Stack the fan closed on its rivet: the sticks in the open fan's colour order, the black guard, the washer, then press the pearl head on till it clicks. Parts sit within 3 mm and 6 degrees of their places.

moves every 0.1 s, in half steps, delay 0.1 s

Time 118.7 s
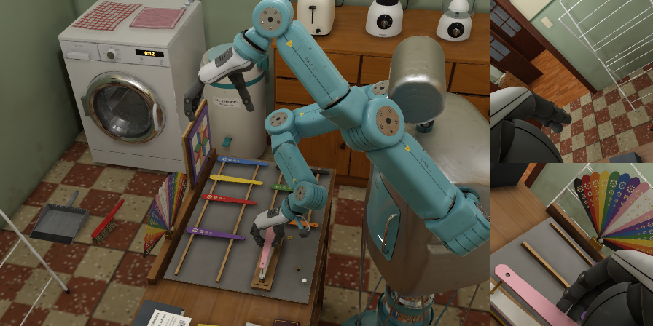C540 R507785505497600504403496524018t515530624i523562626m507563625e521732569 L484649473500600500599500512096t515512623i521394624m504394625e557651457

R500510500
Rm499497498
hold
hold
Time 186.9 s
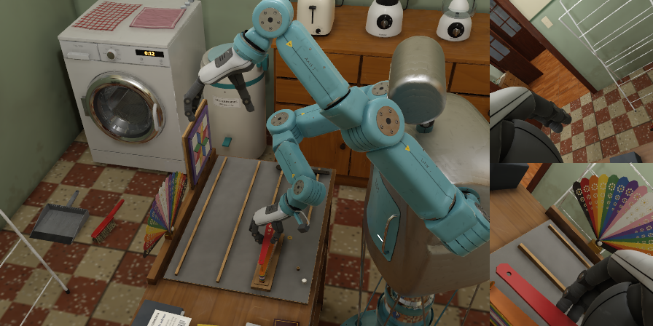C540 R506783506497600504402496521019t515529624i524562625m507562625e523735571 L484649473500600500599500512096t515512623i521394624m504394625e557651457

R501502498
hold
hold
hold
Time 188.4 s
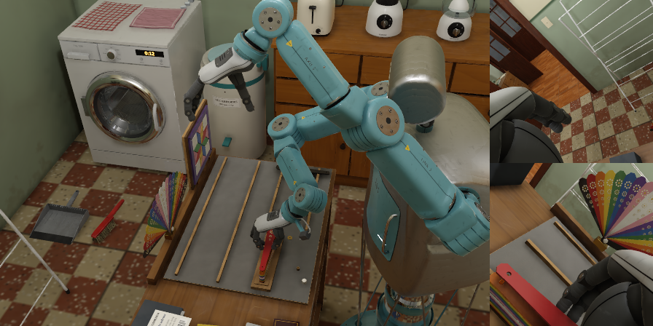C540 R506787505496600504402496521019t515529624i524562625m507562625e524737570 L484649473500600500599500512096t515512623i521394624m504394625e557651457

hold
hold
R500504500
R500508500500498500500
R500510500
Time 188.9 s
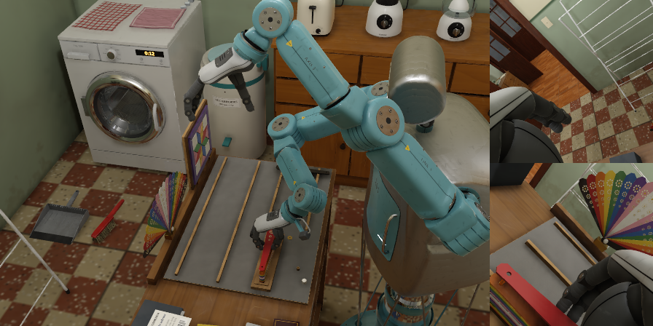C540 R506787505496600504402496520019t515529624i524562625m507562625e524737570 L484649473500600500599500512096t515512623i521394624m504394625e557651457

R499508502
hold
hold
hold
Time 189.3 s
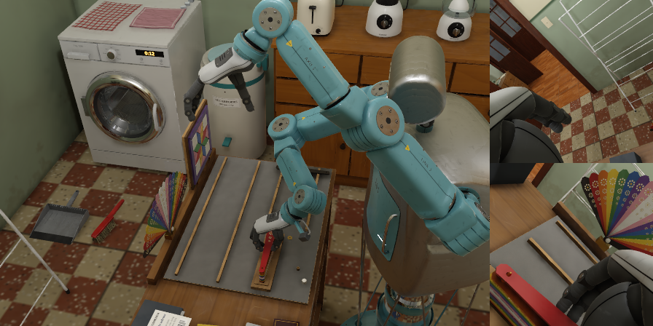C540 R506789505496600504402496520019t515529624i524562625m507562625e524738571 L484649473500600500599500512096t515512623i521394624m504394625e557651457

hold
R503500499
hold
hold
hold
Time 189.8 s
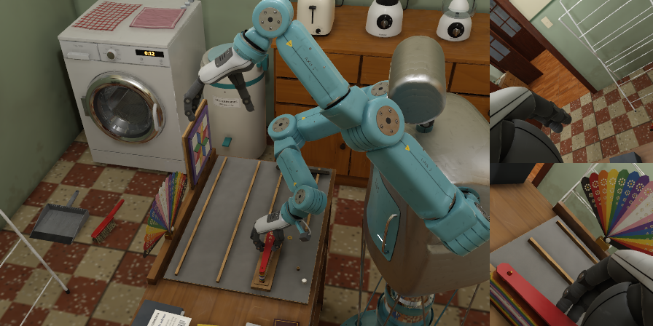C540 R506789505496600504402496520019t515529624i524562625m507562625e524738571 L484649473500600500599500512096t515512623i521394624m504394625e557651457

R500506500497502501500
R502514501494502501500
R502516501
R500514500497500501500t499504499m500498500
R500510500t500501500i500499500m500499500
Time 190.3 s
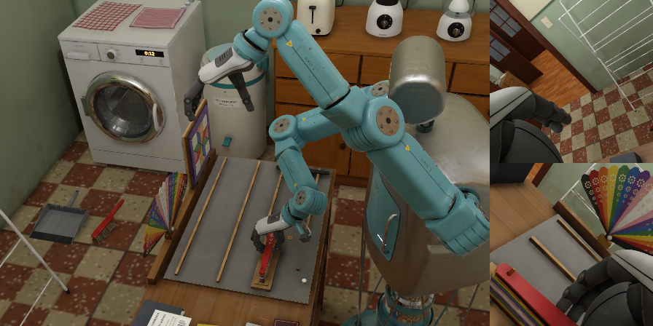C540 R507791505496600502402496521018t515529624i524562625m507562625e525739571 L484649473500600500599500512096t515512623i521394624m504394625e557651457

Rt500499500i500501500m500501500
Rt500498500
R500500500t500498500i500502500m500502500
Rt500497500i500503500m500503500
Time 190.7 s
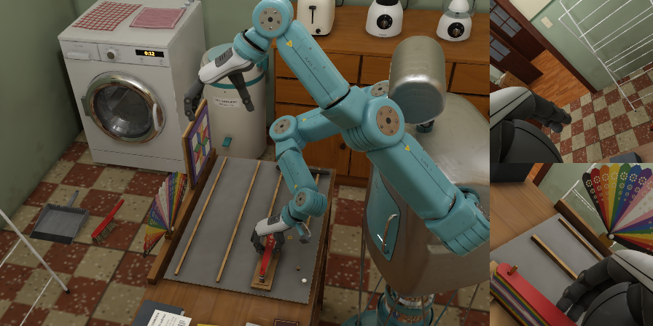C540 R507792505496600501402495521021t515528624i524563625m507563625e525740572 L484649473500600500599500512096t515512623i521394624m504394625e557651457

Ri500504500m500504500
Rt500499500i500504500
Rm500502500
hold
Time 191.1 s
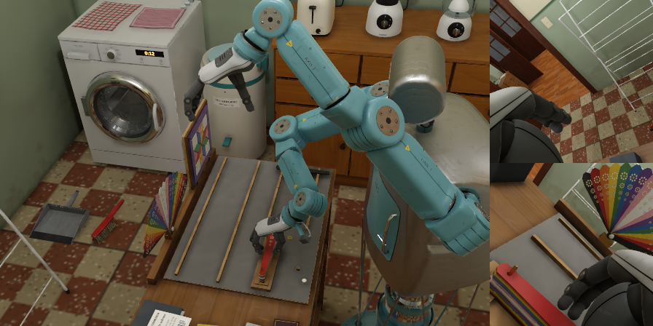C540 R507792505496600501402496521027t515525624i524567625m507567625e525740572 L484649473500600500599500512096t515512623i521394624m504394625e557651457

R500496500
R500480500e493486500
R498462506e490478508
R497450529500494500500e493468536
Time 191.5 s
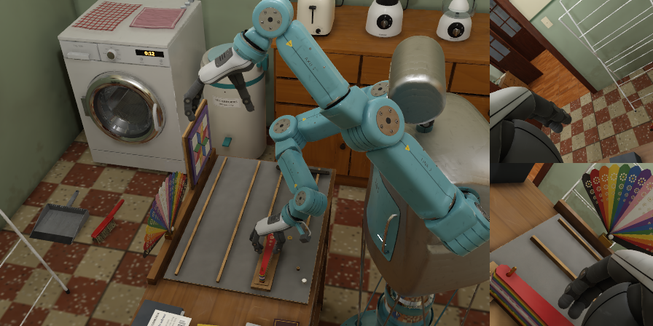C540 R507790505496600501402496521028t515525624i524568625m507568625e525739572 L484649473500600500599500512096t515512623i521394624m504394625e557651457

R499450557498482499500
R497472589498462499500
R498498609501446498500
R500512613501436498500e584444668
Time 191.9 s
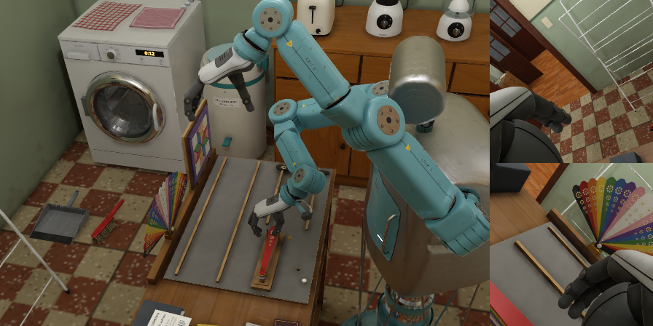C540 R506782516496600500400496507028t515525624i524568625m507568625e526732587 L484649473500600500599500512096t515512623i521394624m504394625e557651457

R505514606500434500500e602438651
R510512598498432499500 Le498502496
R513512593499432497500
R513510583499438497500
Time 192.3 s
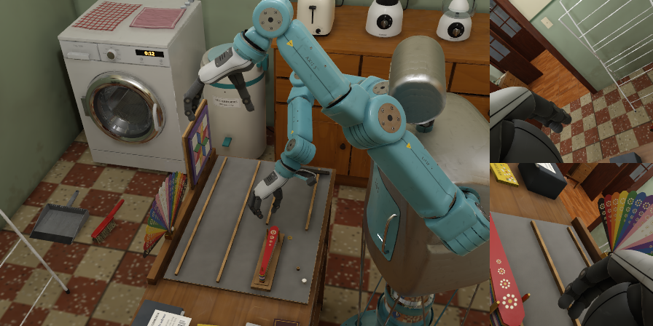C540 R507784538497600499408497460028t515525624i524568625m507568625e546720619 L484649473500600500599500512096t515512623i521394624m504394625e557651458

R512508573498446499500
R514508566497450501500
R516508563500454500500
R516506559500458500500
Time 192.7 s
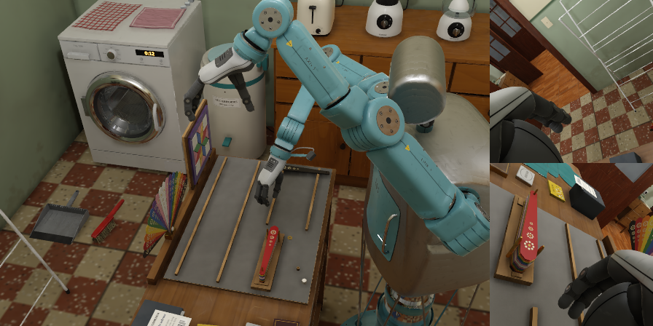C540 R511786554499600497432497427028t515525624i524568625m507568625e564712630 L484649473500600500599500512096t515512623i521394624m504394625e557651457

R519506558500458500500
R528510566500456500500
R537510575500452500500
R547510581498456499500
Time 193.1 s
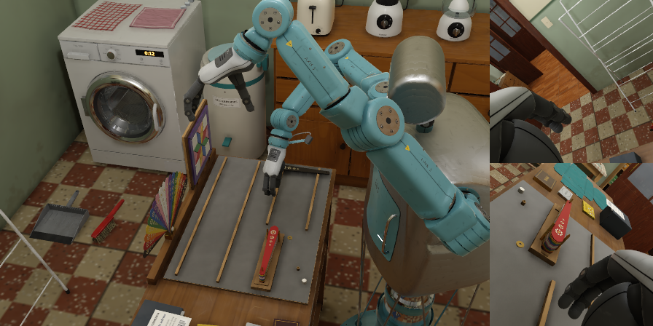C540 R515788567499600497456497410028t515525624i524568625m507568625e573710633 L484649473500600500599500512096t515512623i521394624m504394625e557651457

R559510589498468499500
R571512597500482500500e579492511
R576514600e587494507
R573516593e580496502
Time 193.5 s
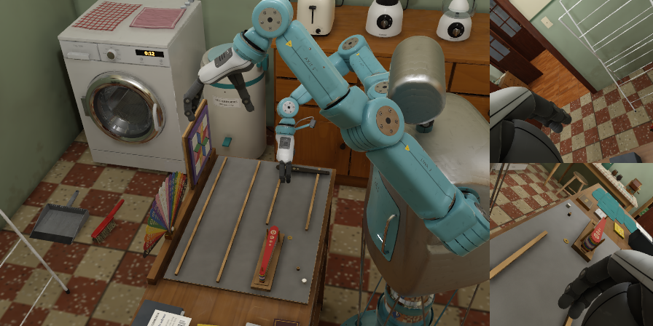C540 R527790586500600496478496402028t515525624i524568625m507568625e586707635 L484649473500600500599500512096t515512623i521394624m504394625e557651457

R563520582501498498500
R548524562
R529528540
R513526520
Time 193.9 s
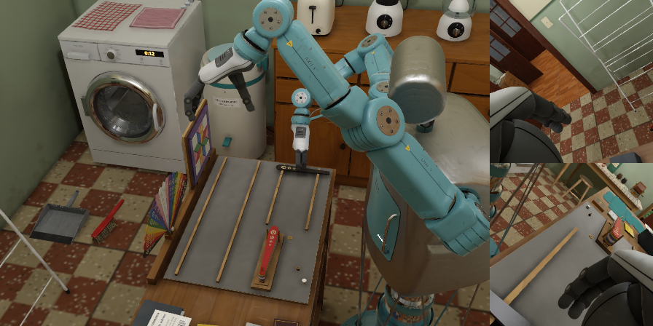C540 R540794603500600496479496402028t515525624i524568625m507568625e599707635 L484649473500600500599500512096t515512623i521394624m504394625e557651457

R504516508
R502508501
hold
hold
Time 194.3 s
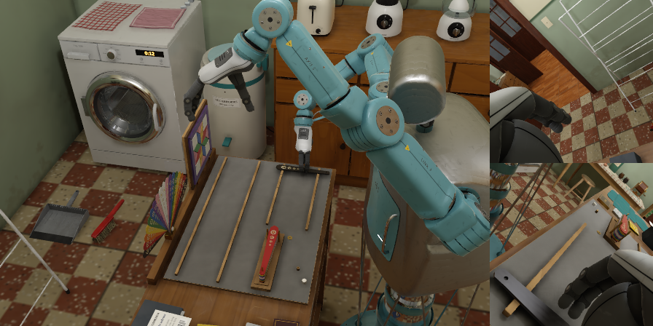C540 R542798606501600496480497402028t515525624i524568625m507568625e599707635 L484649473500600500599500512096t515512623i521394624m504394625e557651457

hold
R498506499
R498512496498500499500
R498514496
R497514498
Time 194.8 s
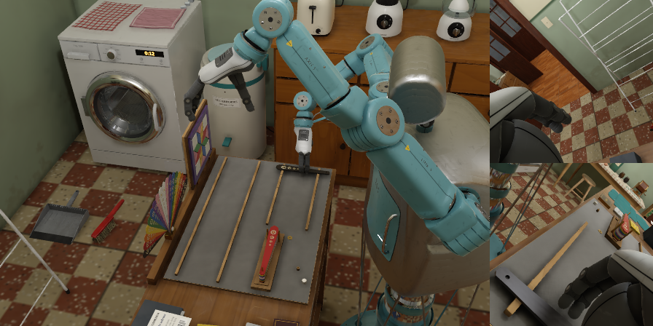C540 R542799605501600496480496402028t515525624i524568625m507568625e598707635 L484649473500600500599500512096t515512623i521394624m504394625e557651457

R500512500
R500510500t500503500i500497500m499497500
Rt500505500i500495500m499495500
Rt500505500i500495500m500495500
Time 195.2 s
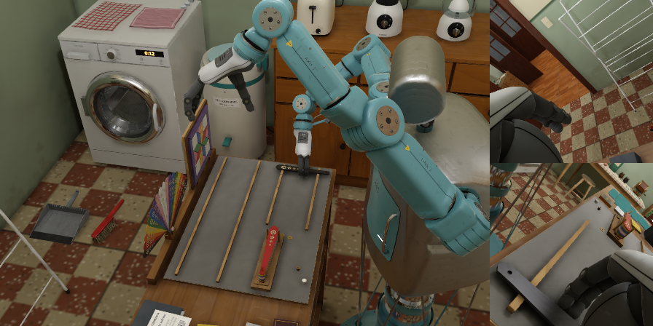C540 R542802605501600496480496402027t515526624i524568625m507567625e596708635 L484649473500600500599500512096t515512623i521394624m504394625e557651457

Rt500505500i500495500m500496500
Rt500501500i500499500m500499500
Rt501505498i500498499m500498498
R500498500t501508498i499497499m500497498
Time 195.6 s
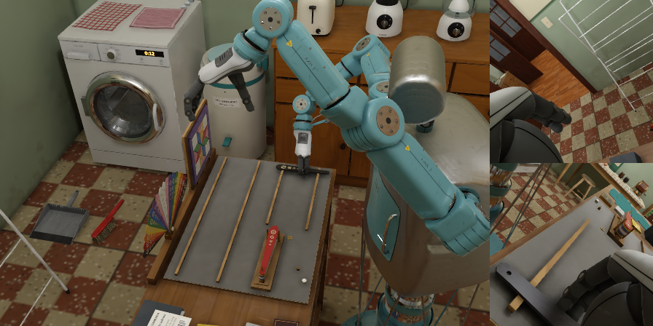C540 R542802605501600496480496402019t515529625i524563626m506563626e595708635 L484649473500600500599500512096t515512623i521394624m504394625e557651457

R498480496t501507498
R493460488t500507498i499496499m500496499
R479448462
R465448434
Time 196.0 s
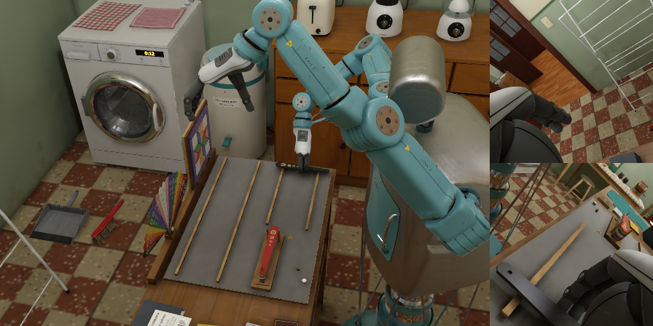C540 R541798604501600496480496402018t515530624i523563625m506563625e597707635 L484649473500600500599500512096t515512623i521394624m504394625e557651457

R451460408
R442476392500502500500
R440484384500512500500
R444484384500522500500
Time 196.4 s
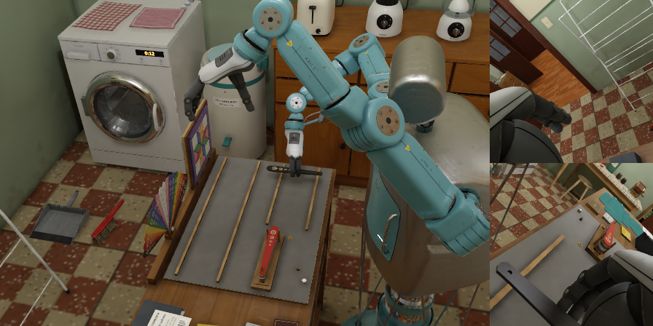C540 R532790587501600496479497402018t515530624i523563625m507563625e590707635 L484649473500600500599500512096t515512623i521394624m504394625e557651457

R456486404500532500500
R467490423501538503500
R474492435501540503500
R475490436499540502500
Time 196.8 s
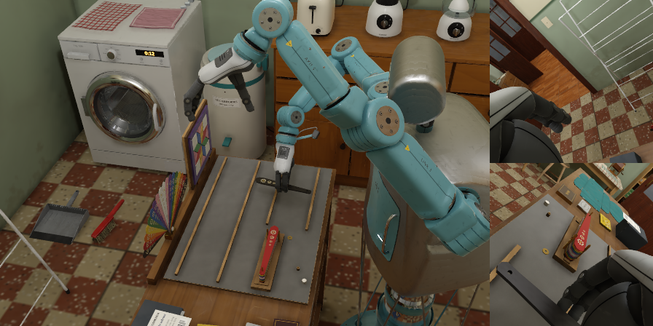C540 R522787566500600497460498408018t515530624i523563625m507563625e577709634 L484649473500600500599500512096t515512623i521394624m504394625e557651457

R477492440500542500500
R478492442502542501500
R479492441502546501500
R477490430501556503500e415526458
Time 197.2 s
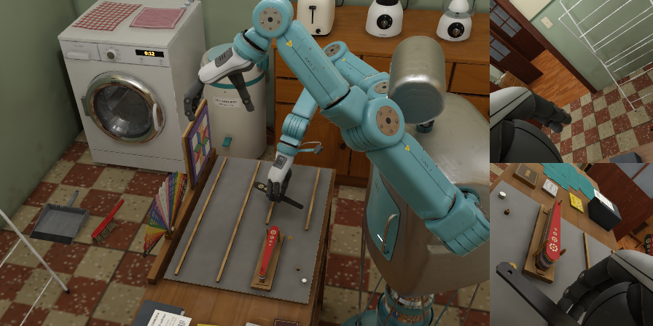C540 R517785553499600498436498424018t515530624i523563625m507563625e567711631 L484649473500600500599500512096t515512623i521394624m504394625e557651457

R474488416502566504500
R472486408502570504500
R477488404501572503500
R480486396501574503500
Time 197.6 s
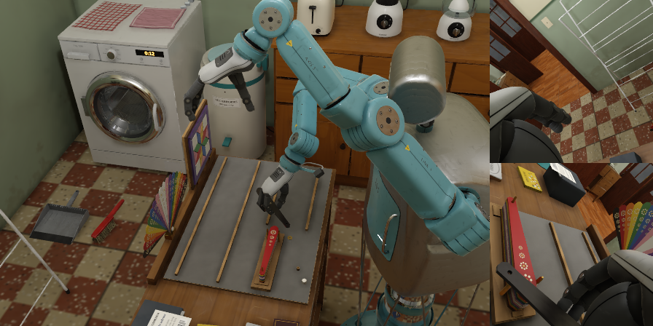C540 R512783537498600501409498458018t515530624i523563625m507563625e545719618 L484649473500600500599500512096t515512623i521394624m504394625e557651457

R483486391502572504500e397552322
R486486390503562502500e426540322
R487490400503550502500e453520342
R492506432502532501500e478512395
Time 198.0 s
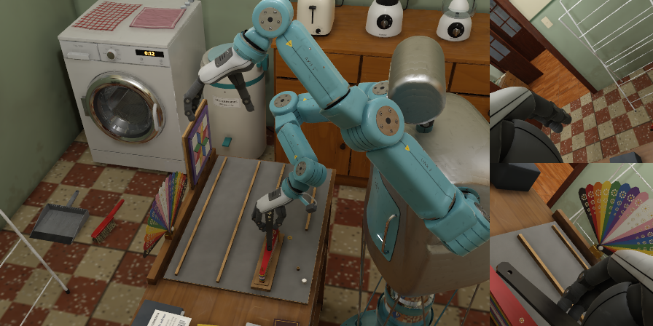C540 R508780515497600503400496507018t515530624i523563625m507563625e524730584 L484649473500600500599500512096t515512623i521394624m504394625e557651457

R496520466502514501500e495510449
R499520487500504500500
R499510494
hold
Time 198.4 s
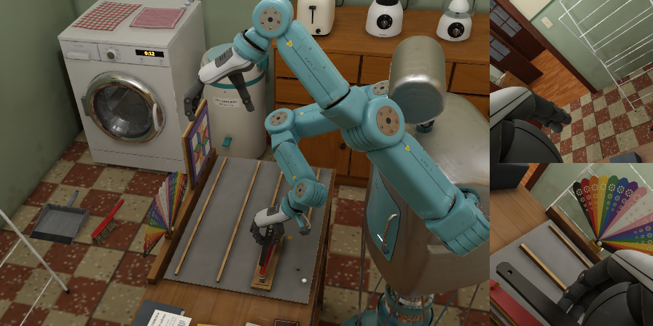C540 R506783505497600505403496522018t515530624i523563625m507563625e522732569 L484649473500600500599500512096t515512623i521394624m504394625e557651457

hold
hold
R502510501
R503518502
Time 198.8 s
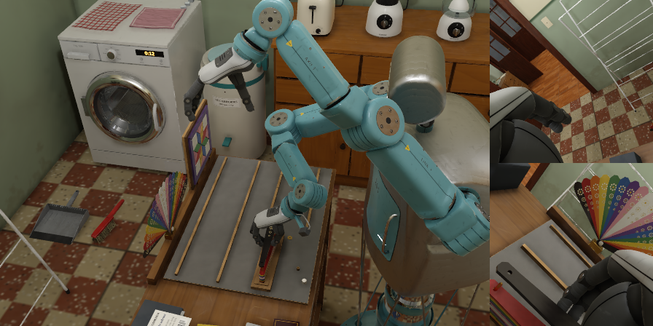C540 R506783505497600504402496522018t515530624i523563625m507563625e522733569 L484649473500600500599500512096t515512623i521394624m504394625e557651457

R503520502
R502514501
R500508500
hold
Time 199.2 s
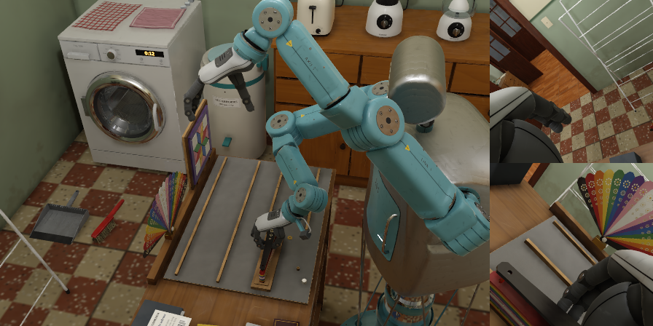C540 R507787505497600504402496522018t515530624i523563625m507563625e522734570 L484649473500600500599500512096t515512623i521394624m504394625e557651457

hold
hold
R500504500
R500508500500502500500
R500510500
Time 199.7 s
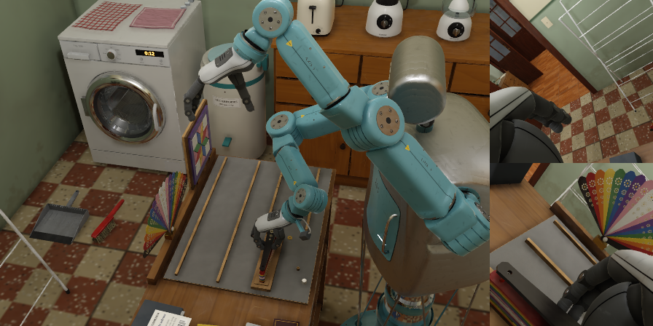C540 R507787505497600504402496522018t515530624i523563625m507563625e522735570 L484649473500600500599500512096t515512623i521394624m504394625e557651457

R500508500
hold
hold
hold
R499504502497500501500
